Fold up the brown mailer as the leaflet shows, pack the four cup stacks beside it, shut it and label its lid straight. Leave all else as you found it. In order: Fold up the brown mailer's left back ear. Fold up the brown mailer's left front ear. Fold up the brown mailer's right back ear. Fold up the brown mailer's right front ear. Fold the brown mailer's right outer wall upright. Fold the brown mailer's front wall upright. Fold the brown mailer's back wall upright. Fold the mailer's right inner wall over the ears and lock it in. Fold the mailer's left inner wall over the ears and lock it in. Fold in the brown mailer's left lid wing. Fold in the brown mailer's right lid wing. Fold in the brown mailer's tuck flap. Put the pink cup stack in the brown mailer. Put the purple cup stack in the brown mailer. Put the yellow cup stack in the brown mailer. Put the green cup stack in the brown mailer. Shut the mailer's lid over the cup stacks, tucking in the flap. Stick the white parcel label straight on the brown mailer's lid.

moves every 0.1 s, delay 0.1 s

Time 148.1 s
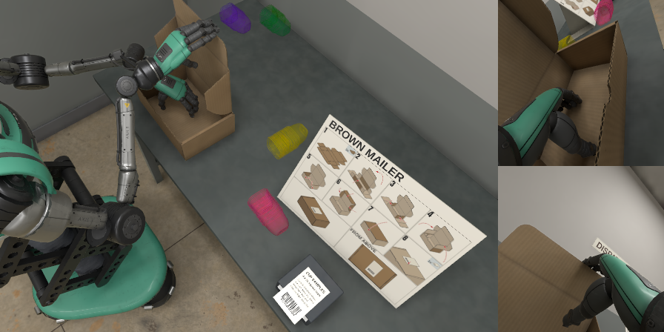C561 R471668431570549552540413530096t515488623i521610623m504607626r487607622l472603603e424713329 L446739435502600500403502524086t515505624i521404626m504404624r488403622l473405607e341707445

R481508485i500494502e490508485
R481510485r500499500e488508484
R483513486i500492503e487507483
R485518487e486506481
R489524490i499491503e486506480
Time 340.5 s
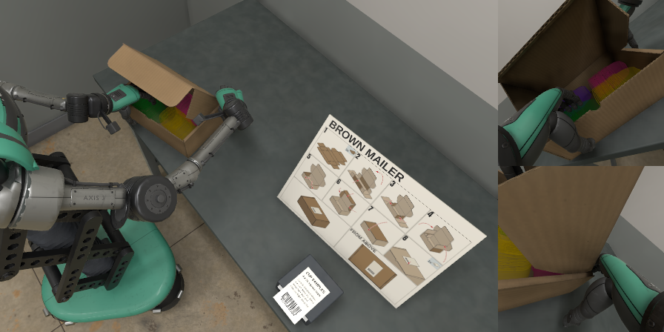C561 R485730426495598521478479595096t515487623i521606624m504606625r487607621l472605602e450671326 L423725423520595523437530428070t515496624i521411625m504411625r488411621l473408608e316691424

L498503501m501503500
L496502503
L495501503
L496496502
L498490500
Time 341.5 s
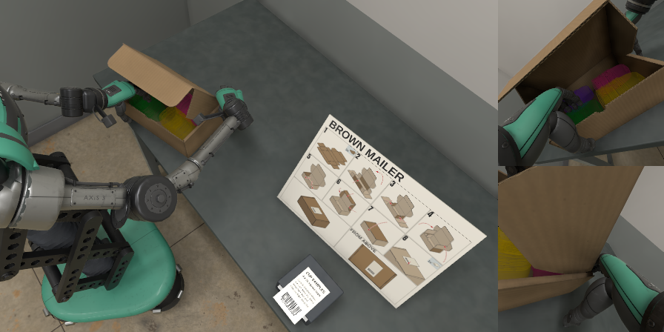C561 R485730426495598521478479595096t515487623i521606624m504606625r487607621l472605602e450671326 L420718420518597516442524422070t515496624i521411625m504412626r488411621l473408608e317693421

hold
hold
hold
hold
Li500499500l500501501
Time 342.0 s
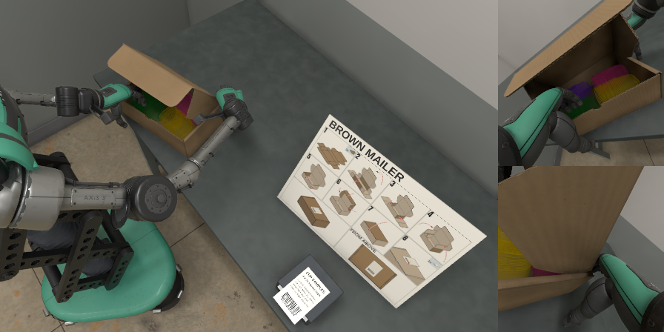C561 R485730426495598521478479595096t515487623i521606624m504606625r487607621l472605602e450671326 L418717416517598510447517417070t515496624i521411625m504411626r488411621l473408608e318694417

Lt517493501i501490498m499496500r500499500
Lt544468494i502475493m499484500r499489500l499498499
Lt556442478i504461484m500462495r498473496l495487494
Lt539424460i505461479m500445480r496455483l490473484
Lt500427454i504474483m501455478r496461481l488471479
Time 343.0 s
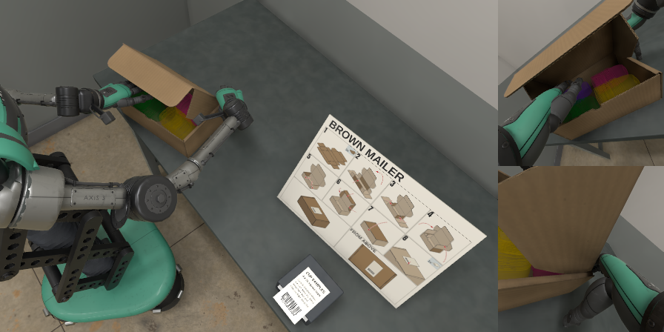C561 R485730426495598521478479595096t515487623i521606624m504606625r487607621l472605602e450671326 L419717416517598510447517417031t558397575i527357597m504347602r482357599l461380589e318694417

L507507513499497501500
L511510519499496501500e510500505
L512512520499496501500e511500506
L512512521499496501500
L511512519499496501500
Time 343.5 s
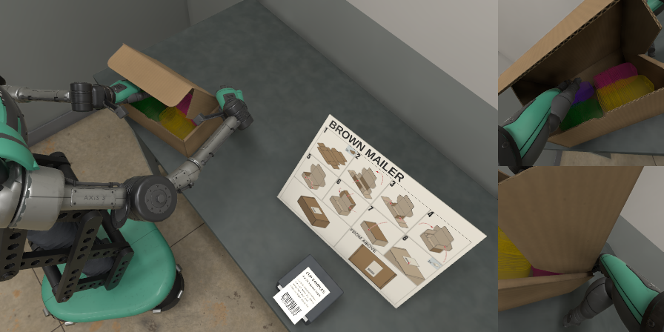C561 R485730426495598521478479595096t515487623i521606624m504606625r487607621l472605602e450671326 L423721423515599509452515414030t556396574i527356597m504347602r482355597l461380589e322694418

L509511517499497500500
L507512513
L504511509500499500500
L501509504
L500507501
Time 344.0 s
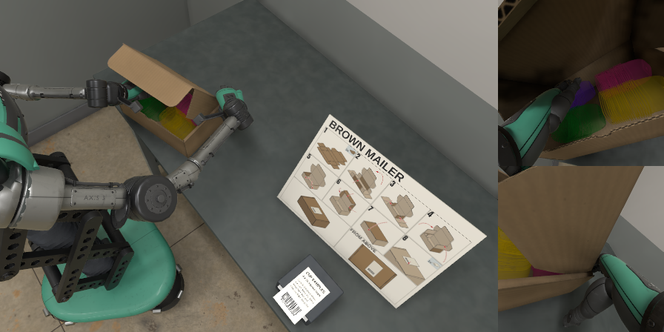C561 R485730426495598521478479595096t515487623i521606624m504606625r487607621l472605602e450671326 L427728431513599508455514412030t556396574i527356597m504347602r482355597l461380589e325694419

L500507500
L500505500
hold
hold
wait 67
L500499500499500498500
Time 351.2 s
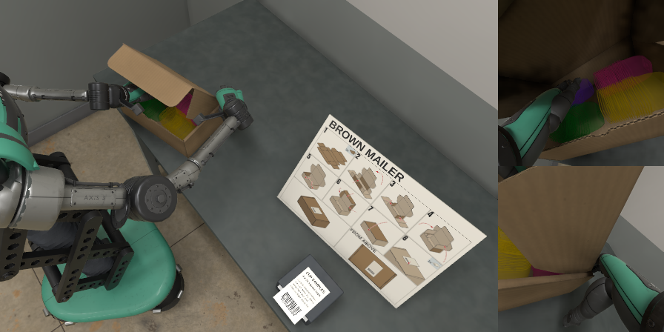C561 R485730426495598521478479595096t515487623i521606624m504606625r487607621l472605602e450671326 L427730431514599508455514412030t556396574i527356597m504347602r482355597l461380589e325694419

L501498502497500495500
L502497503496500492500
L502497503496500491500
L501500501
L500502500499499498500
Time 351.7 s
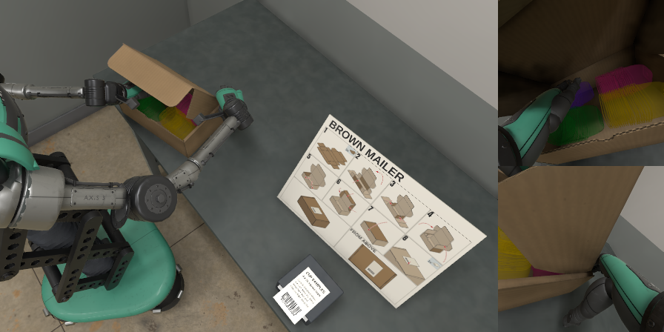C561 R485730426495598521478479595096t515487623i521606624m504606625r487607621l472605602e450671326 L428729432524597503456514411030t556396574i527356597m504347602r482355597l461380589e321694419

L500504500
L500504500
L500504500
L500503500
L499504500
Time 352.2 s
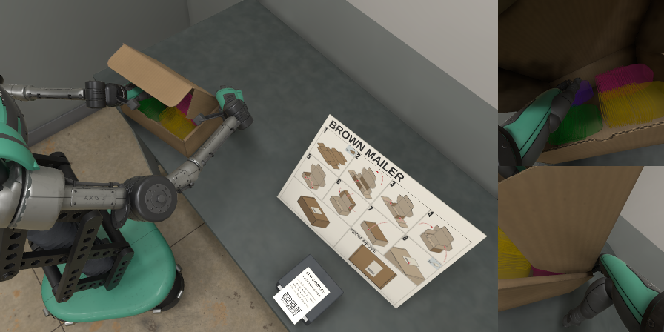C561 R485730426495598521478479595096t515487623i521606624m504606625r487607621l472605602e450671326 L428731432525597503457514411030t556396574i527356597m504346602r482355597l461380589e321694419

L499504500
hold
L500499500r500502502
hold
Lm499502502r499502503
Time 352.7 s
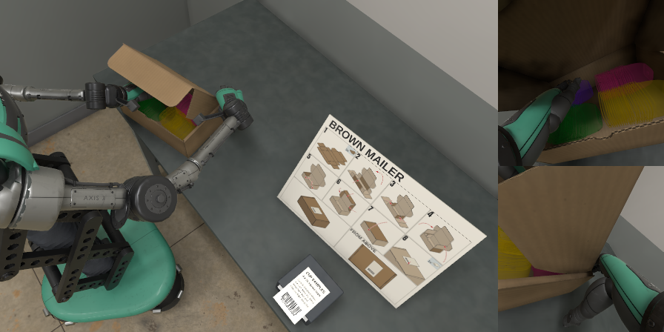C561 R485730426495598521478479595096t515487623i521606624m504606625r487607621l472605602e450671326 L428731432525597504457515411030t556396574i527356597m505346601r483355597l461380589e320694418

hold
hold
Lr499501501
hold
hold
Lr500501501
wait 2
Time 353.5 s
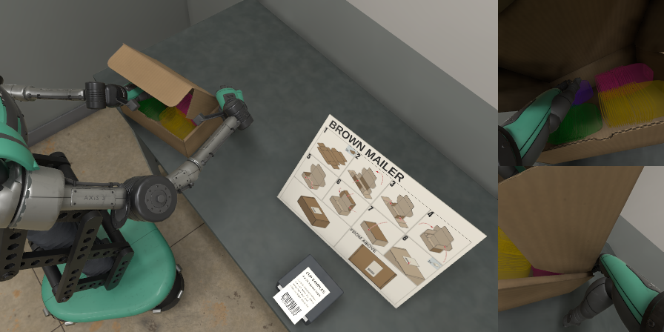C561 R485730426495598521478479595096t515487623i521606624m504606625r487607621l472605602e450671326 L428731432525597504457514411030t556396574i527356597m504347602r482355597l461380589e321694419

Lm500501501r500502502
hold
hold
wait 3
Lm500501502
hold
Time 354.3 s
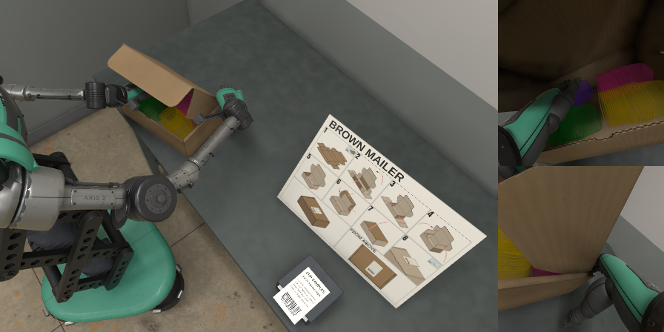C561 R485730426495598521478479595096t515487623i521606624m504606625r487607621l472605602e450671326 L428731432525597504457514411030t556396574i527356597m504347602r482355597l461380589e320694419

Lr499502502
Lm499500500
Lm500501502
hold
Lm500502502r500502503
Lm500501500
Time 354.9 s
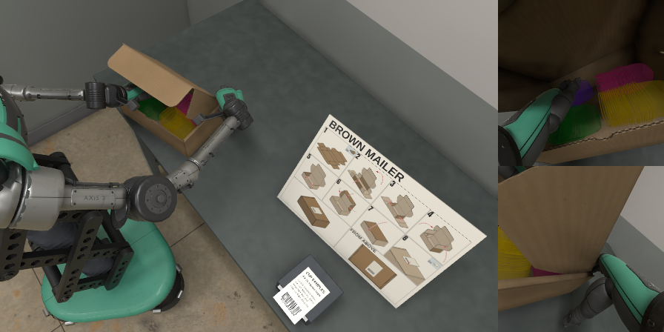C561 R485730426495598521478479595096t515487623i521606624m504606625r487607621l472605602e450671326 L428731432525597504457515411030t556396574i527356597m504347603r482355597l461380589e320694419

hold
L501501499r500502501
L503502497m499499498r500502502
L505502496m499499498r500501501
L505502495m500499497
L506502495m501500497r500502502
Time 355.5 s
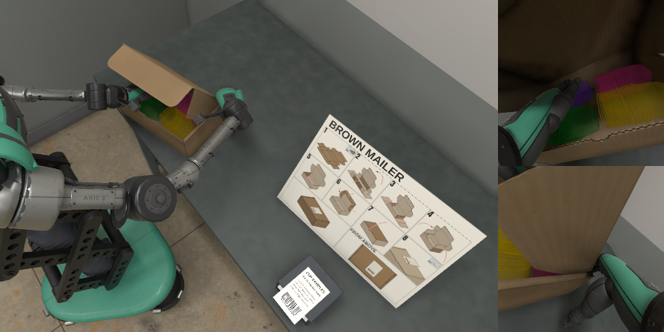C561 R485730426495598521478479595096t515487623i521606624m504606625r487607621l472605602e450671326 L429731431525597504458515411030t556396574i527356597m503347603r482355597l461380589e322694418

L506502495
L505501496
L503500498m501499497r501503503
L501500499499501500500m500500501
Lm500499501r502503503
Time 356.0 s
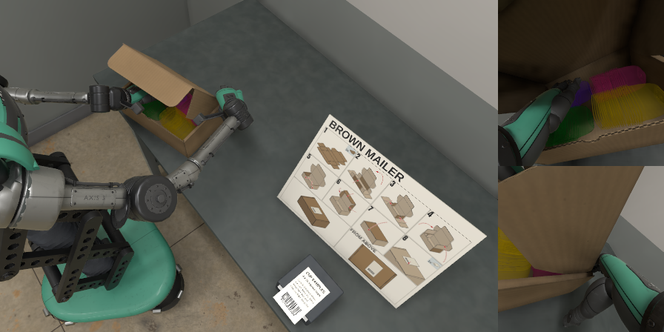C561 R485730426495598521478479595096t515487623i521606624m504606625r487607621l472605602e450671326 L431731429525597504457514411030t556396574i527356597m504347599r481355597l461380589e324695417

Lm500499501r502503504
Lm500500502r502504504
Lr502504505
Lr502503504
Lm500501501r502504504
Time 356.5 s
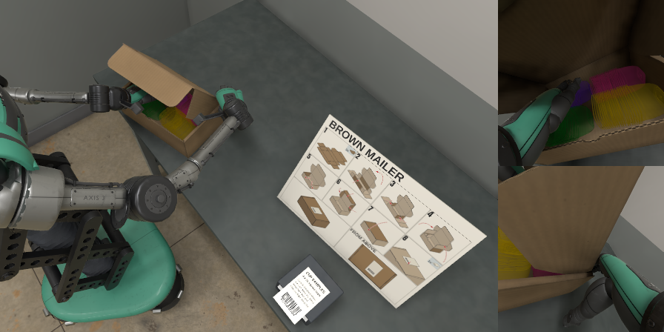C561 R485730426495598521478479595096t515487623i521606624m504606625r487607621l472605602e450671326 L431731429525597504457515411030t556396574i527356597m504346601r482355597l461380589e324695417

Lr502503504
hold
Lr501503503
Lr501502502
Lr501503503
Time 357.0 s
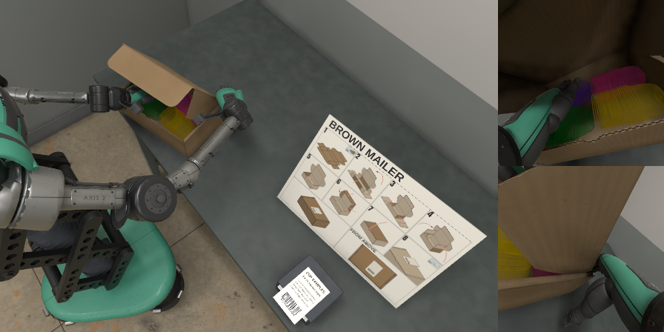C561 R485730426495598521478479595096t515487623i521606624m504606625r487607621l472605602e450671326 L431731429525597504457515411030t556396574i527356597m504346602r483355598l461380589e324695417

hold
Lm500500499r501503503
hold
Lm500501500l500498497
hold
Lm500500501
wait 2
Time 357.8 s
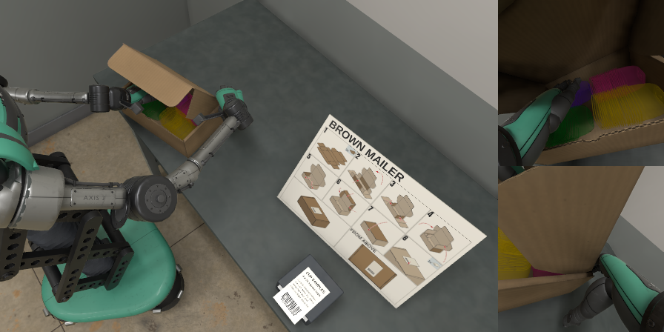C561 R485730426495598521478479595096t515487623i521606624m504606625r487607621l472605602e450671326 L431731429525597504457515411030t556396574i527356597m504346601r483355597l461380589e324695417

hold
Lm500500499r500502503
Lm500501500
hold
hold
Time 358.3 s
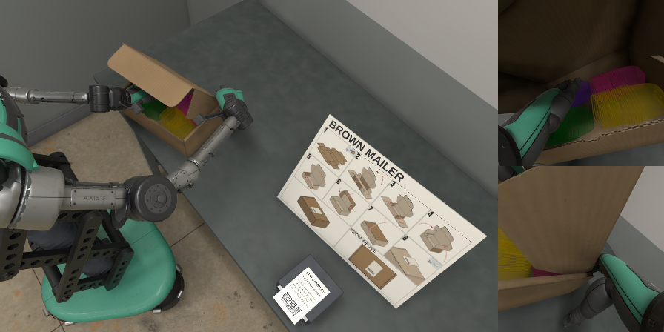C561 R485730426495598521478479595096t515487623i521606624m504606625r487607621l472605602e450671326 L431731429525597504457515411030t556396574i527356597m504347601r482355597l461380589e324695417

Lr500502502
hold
L501500500
L503499499r501503503
L503497498
L501493498
L496490496r501501501
L488492492499500499500r500499499
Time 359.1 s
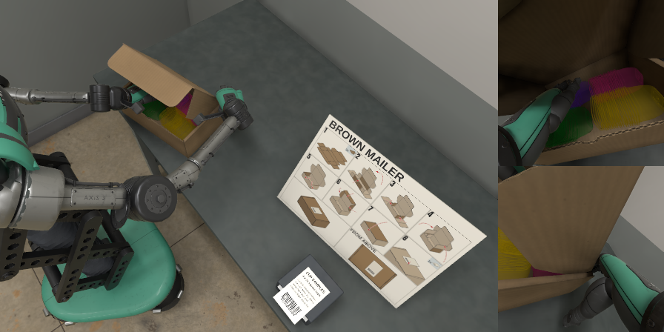C561 R485730426495598521478479595096t515487623i521606624m504606625r487607621l472605602e450671326 L432730428525597503457514411030t556396574i527356597m504347601r483357600l461380589e324695417

L481496488498500498500r499498498
L478498487498500498500
L480498488
L486501491499501499500r500499499
L492503494
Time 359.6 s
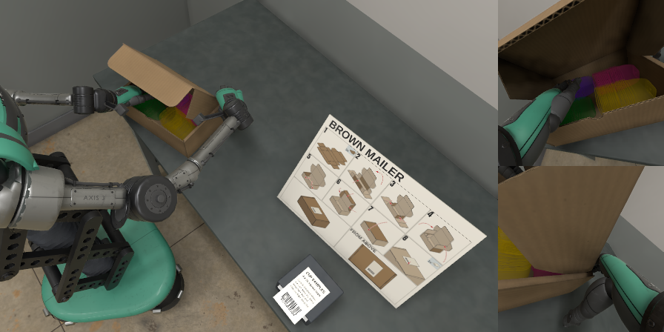C561 R485730426495598521478479595096t515487623i521606624m504606625r487607621l472605602e450671326 L423727423527596501457513411030t556396574i527356597m504347601r482356598l461380589e315694415

L497505497e496498503
L499506500
L500507500
L500506500
hold
